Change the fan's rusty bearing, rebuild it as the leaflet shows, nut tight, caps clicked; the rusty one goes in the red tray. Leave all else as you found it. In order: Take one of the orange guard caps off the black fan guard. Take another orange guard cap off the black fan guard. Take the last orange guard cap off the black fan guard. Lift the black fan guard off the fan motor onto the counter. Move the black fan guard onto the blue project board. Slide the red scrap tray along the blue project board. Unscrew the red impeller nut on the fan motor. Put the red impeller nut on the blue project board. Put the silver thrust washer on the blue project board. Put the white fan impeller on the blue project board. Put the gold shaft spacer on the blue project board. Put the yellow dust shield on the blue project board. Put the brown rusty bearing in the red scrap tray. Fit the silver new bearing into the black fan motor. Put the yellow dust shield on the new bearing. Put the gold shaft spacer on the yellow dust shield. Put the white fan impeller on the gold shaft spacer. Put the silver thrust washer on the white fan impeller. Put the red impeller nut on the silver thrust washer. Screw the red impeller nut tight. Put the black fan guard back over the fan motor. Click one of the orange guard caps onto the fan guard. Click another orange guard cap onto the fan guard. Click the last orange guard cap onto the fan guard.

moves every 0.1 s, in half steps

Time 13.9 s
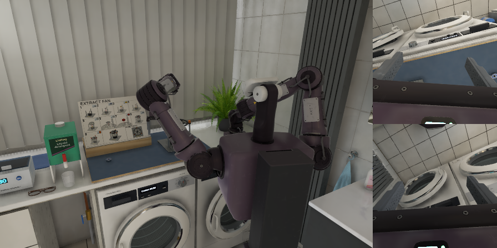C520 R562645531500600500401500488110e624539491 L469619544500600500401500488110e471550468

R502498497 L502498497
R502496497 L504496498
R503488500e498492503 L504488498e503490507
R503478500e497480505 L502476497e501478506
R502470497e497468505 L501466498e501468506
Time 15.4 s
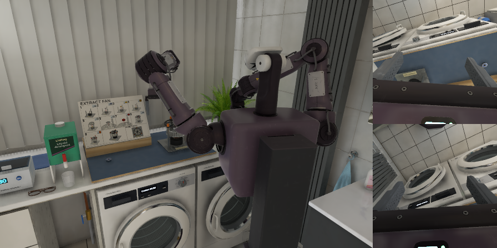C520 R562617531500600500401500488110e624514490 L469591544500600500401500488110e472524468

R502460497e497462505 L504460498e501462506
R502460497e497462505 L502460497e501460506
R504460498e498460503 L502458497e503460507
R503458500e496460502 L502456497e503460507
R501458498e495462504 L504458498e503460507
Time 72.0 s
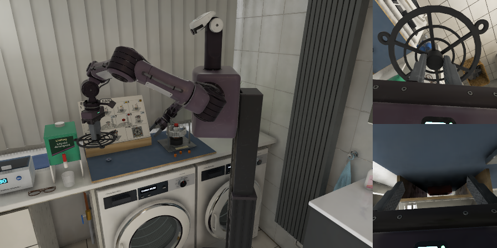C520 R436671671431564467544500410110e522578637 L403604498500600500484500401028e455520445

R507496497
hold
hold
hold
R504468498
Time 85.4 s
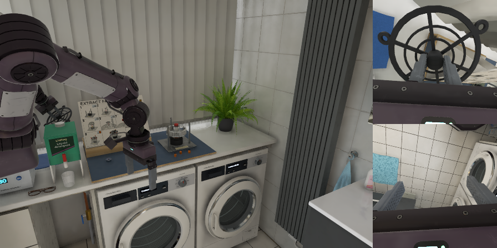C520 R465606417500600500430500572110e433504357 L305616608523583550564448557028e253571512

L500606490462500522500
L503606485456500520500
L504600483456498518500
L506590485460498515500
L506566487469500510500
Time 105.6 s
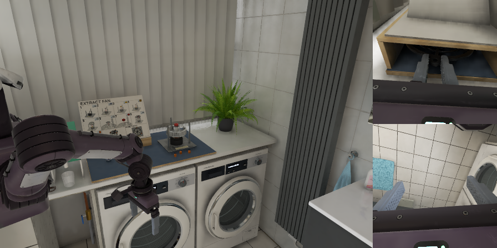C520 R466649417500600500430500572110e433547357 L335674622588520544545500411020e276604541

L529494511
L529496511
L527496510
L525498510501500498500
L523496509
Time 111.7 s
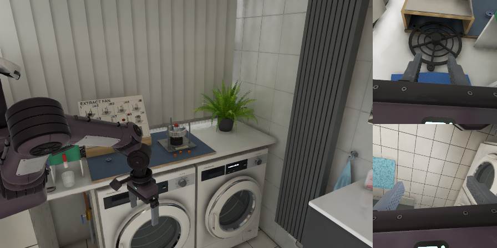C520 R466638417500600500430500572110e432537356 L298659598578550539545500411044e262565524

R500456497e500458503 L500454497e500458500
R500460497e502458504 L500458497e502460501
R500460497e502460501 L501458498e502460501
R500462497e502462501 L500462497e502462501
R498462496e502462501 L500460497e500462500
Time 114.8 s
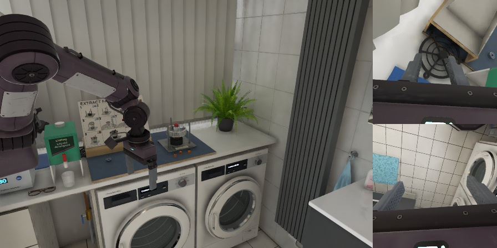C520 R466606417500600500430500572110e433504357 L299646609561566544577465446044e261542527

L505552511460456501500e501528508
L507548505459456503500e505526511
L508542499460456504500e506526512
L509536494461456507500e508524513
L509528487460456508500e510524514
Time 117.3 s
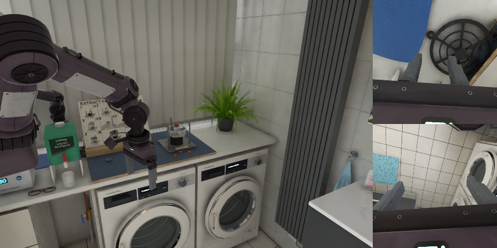C520 R466606417500600500430500572110e433504357 L311659603502600500571499570044e278556544

L566550535505500493500
L561550529507500490500
L542548517506500492500e548512519
L520544507503500495500e538514515
L509536504
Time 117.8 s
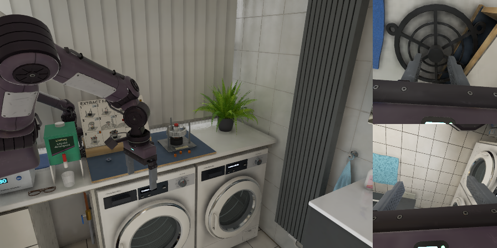C520 R466606417500600500430500572110e433504356 L325673610508600503571492570044e293561550

L501532498
L501516498
hold
hold
hold
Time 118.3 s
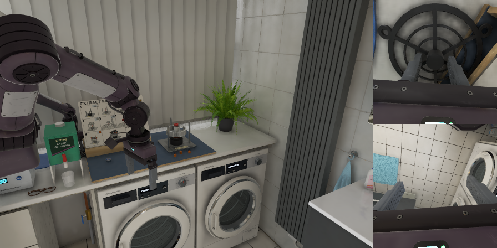C520 R466606417500600500430500572110e433504356 L325678610508600503571492570044e295563551

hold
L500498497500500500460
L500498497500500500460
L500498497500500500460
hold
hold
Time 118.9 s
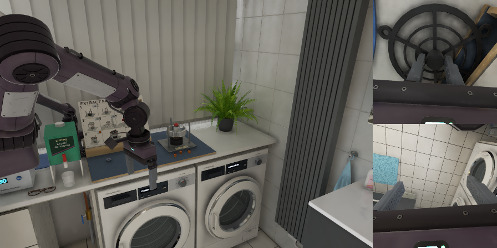C520 R466606417500600500430500572110e433504356 L325678610508600503571492570029e295563551

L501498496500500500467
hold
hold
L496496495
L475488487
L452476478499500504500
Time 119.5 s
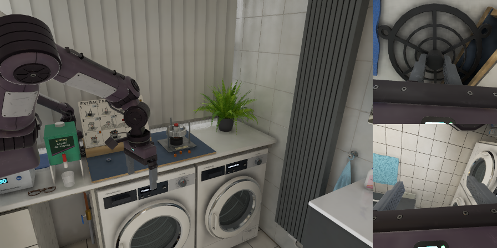C520 R466607417500600500430500572110e433504356 L321676609507600503571493570028e293562550

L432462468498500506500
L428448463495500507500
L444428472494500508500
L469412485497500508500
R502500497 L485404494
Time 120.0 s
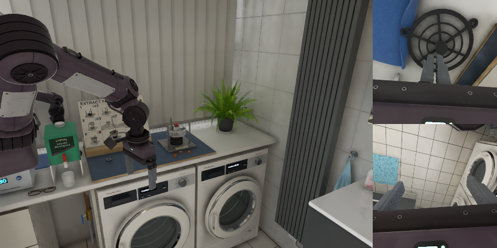C520 R465606417500600500430500572110e433504357 L307658603501600501571498570000e277556543

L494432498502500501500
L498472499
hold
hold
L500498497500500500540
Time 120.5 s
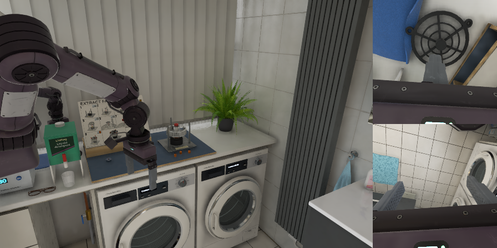C520 R466606417500600500430500572110e433504356 L306652603501600502571498570000e274556540

L498498496500500500540
L500496497500500500540
L500496497500500500540
L501498496500500500530
hold
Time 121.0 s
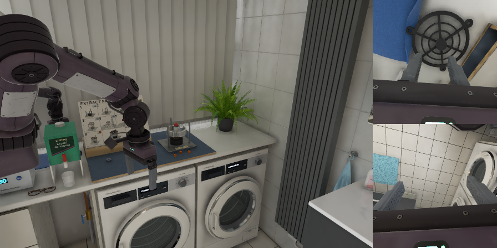C520 R466606417500600500430500572110e433504356 L306652603501600501571498570046e274555540

L500498497
hold
L501500498
L509518501
L517540504499500502500
L519554508498500503500
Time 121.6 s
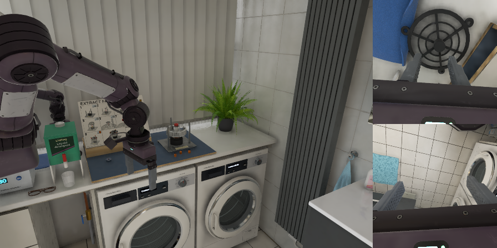C520 R466606417500600500430500572110e433504356 L309658604500600500571500570046e278556543

L517560507498498503500
L510562503
L506560499499500502500
L500548497
L500536497
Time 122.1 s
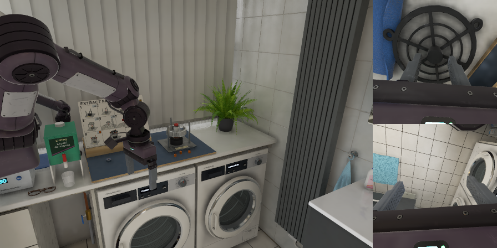C520 R466606417500600500430500572110e432504356 L311674605498600498571502571046e289561549

L500528497
L500524497
L501514498
hold
L500498497
hold
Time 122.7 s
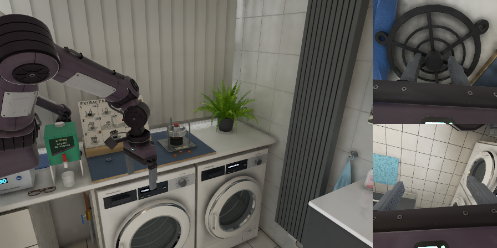C520 R466606417500600500430500572110e433504356 L311679605498600499571502571046e292564550

L498496496502500501460
L500496497502500501460
L500498497500500500460
hold
L500498497
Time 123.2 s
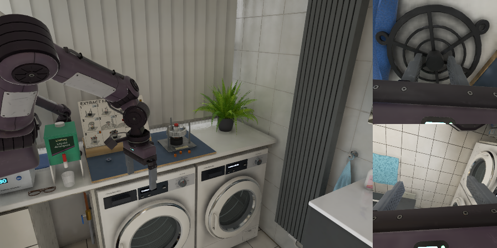C520 R466606417500600500430500572110e433504356 L311679605498600499571502571036e291564550

L500498497500500500464
hold
hold
L501496498
L504486501
L512476504501500498500
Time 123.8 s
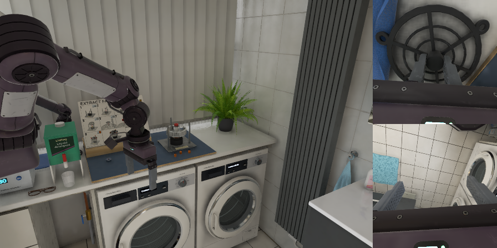C520 R466606417500600500430500572110e433504356 L312678606498600499571502571028e292563550

L517472504
L515472506502500497500
L509472501
L502470497
L498470496
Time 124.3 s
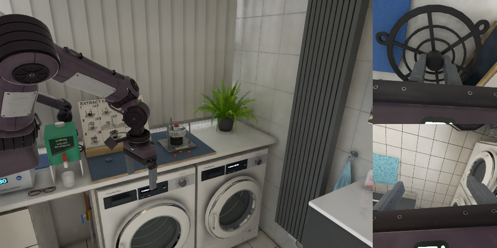C520 R466606417500600500430500572110e433504356 L314670607500600500571500571028e289561549

L496474495
L496484495
hold
hold
hold
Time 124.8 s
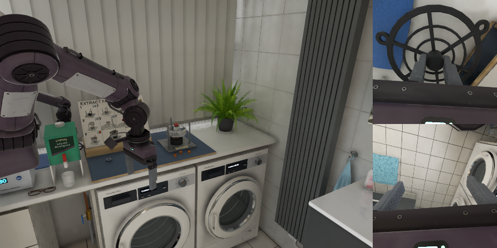C520 R466606417500600500430500572110e433504356 L314668607500600500571500571028e287560548

L484476488
L470450481
L465426480
L471412482501500498500
L481406489508500496500
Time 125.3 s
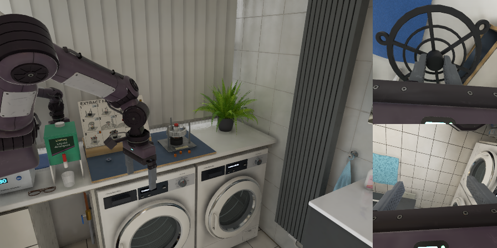C520 R465606417500600500430500572110e432504356 L307651603501600502571498571028e276556542

L490404497519500494500
L495402504533500489500e430506433
L497400508543500484500e424520414
L497400510550500482500
L500400510551500477500
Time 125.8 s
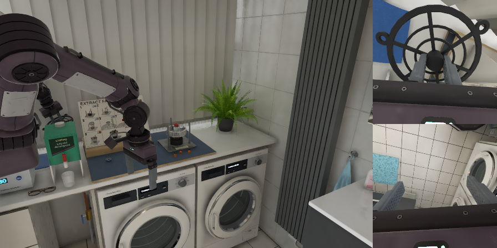C520 R466606417500600500430500572110e433504356 L305624606514591538568463563028e256558521

L510402507544502472500
L527402504538504471500e473534431
L549414500530504472500
L570428495523504475500
L583440490516504477500
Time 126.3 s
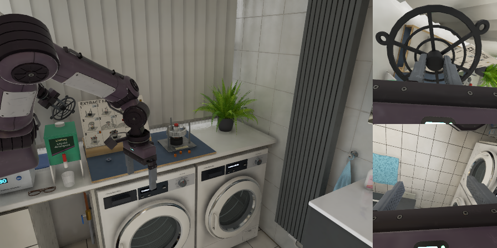C520 R466606417500600500430500572110e433504357 L318600606536570562556431546028e249565505

L590448488514504480500
L589456485512502484500e509508521
L590462481509502487500e514506532
L592468477508502489500e515498538
L593478473506502492500e516490543
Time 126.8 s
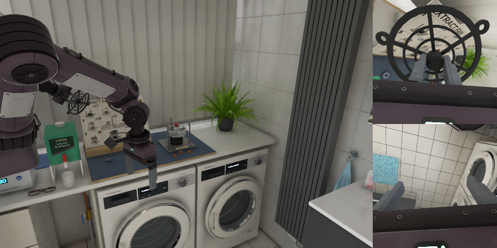C520 R466606417500600500430500572110e433504357 L344590602546558567547420538028e252566512

L589488465499502494500e523484551
L586498455491504496500e528480557
L583506446482506497500e535476562
L581508438475508497500e542478565
L581508435469510495500e546474562
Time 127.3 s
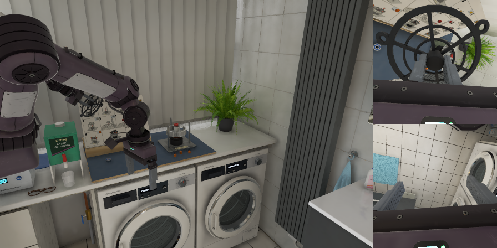C520 R466606417500600500430500572110e433504357 L367591588552566555546425547028e261561527

L579510434467510494500
L578512435466510496500
L580516436467510498500
L581522445472506505500
L579530455479504509500
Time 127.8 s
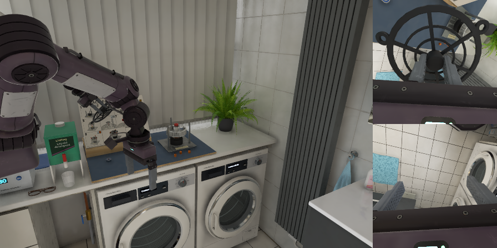C520 R466606417500600500430500572110e433504356 L388596574555577531549440563028e277552543

L572546468484500516500
L561562480490498520500
L551574487493498520500e599480534
L544580490493498520500
L537582492493498520500
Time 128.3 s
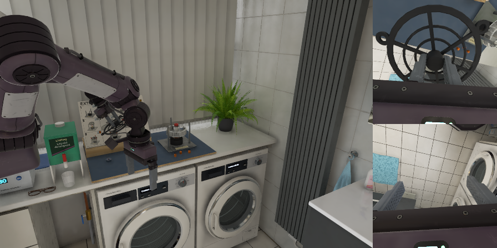C520 R466606417500600500430500572110e432504356 L406616568538590522558459570028e303546553

L530588492492498521500
L525590496492498521500
L520592497490500520500
L511594498489500522500e581522496
L506592499488500521500e582526492
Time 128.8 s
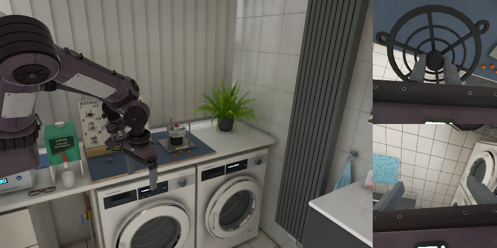C520 R466606417500600500430500572110e432504356 L412640568519597514564477573028e327551555

L503592500485500521500e584538486
L500596497485500521500e582542478
L500592497488500516500
L498586499493500510500
L497570498497500505500
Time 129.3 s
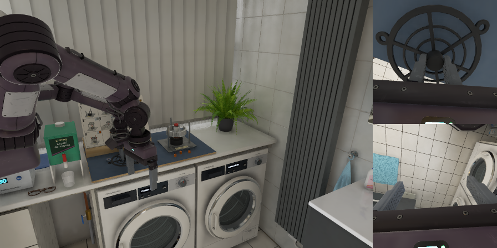C520 R466607417500600500430500572110e432504356 L413669567502600502566498575028e347563550

L496550499
L497538500
L497532498
L497516498
L498502499
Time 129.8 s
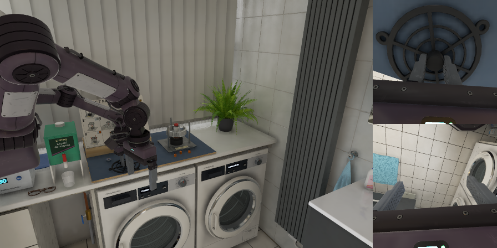C520 R466606417500600500430500572110e432504356 L413677567501600501566498575028e350569547

hold
hold
L498500499500498500518
hold
hold
hold
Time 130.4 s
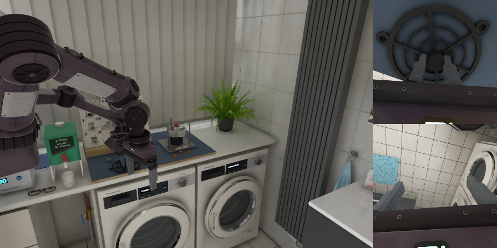C520 R466606417500600500430500572110e433504356 L413677567501600501566498575032e351569547

hold
L496498499
L496484499
L496458499
L498432499
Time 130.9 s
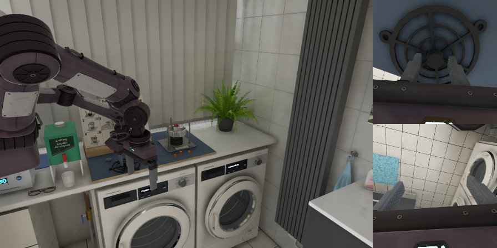C520 R466606417500600500430500572110e432504356 L413673567501600502566498575046e349567548

L496414499501502498500
L493402500504504498500e476446517
L486400502506508499500e475440514
L480400503508512499500e466450510
L475402504514516498500e455454512
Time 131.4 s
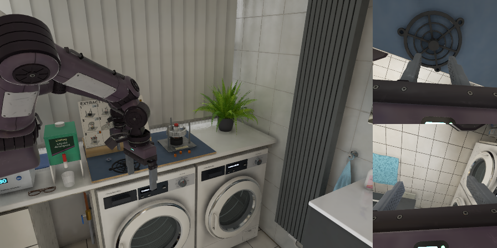C520 R466606417500600500430500572110e432504356 L410647568503600506570493571046e339553553

L467406508520522497500e447452509
L463408511523528495500
L455410512526532494500
L452412512529536494500
L446416513531538495500e414466493
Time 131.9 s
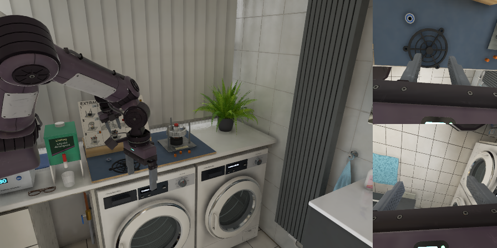C520 R466606417500600500430500572110e432504356 L400622571514595527586475545046e318542554

L446422513532540493500e404474486
L447428512533540492500
L446434511535540493500
L446438511535540493500
L449442510535540493500
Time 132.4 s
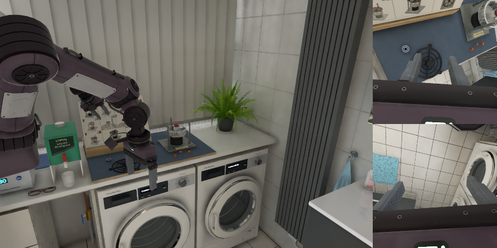C520 R466606417500600500430500572110e432504356 L385602575535581547592461499046e287545548

L455452508529534494500
L467466506521524495500
L482482502514516498500
L493492500
hold
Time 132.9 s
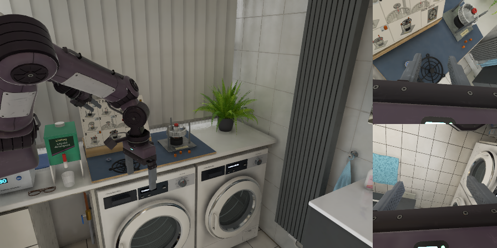C520 R466606417500600500430500572110e433504357 L378594576549570552587460473046e271557538

hold
hold
L498498496
B501499500
B507494499
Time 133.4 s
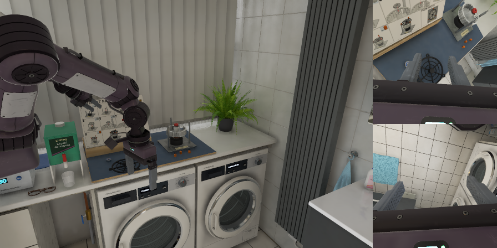C520 R466606417500600500430500572110e433504356 L378594576548571552587460473046e271557538

B517486497
B528476496
B537469495
B540466495
B539467494
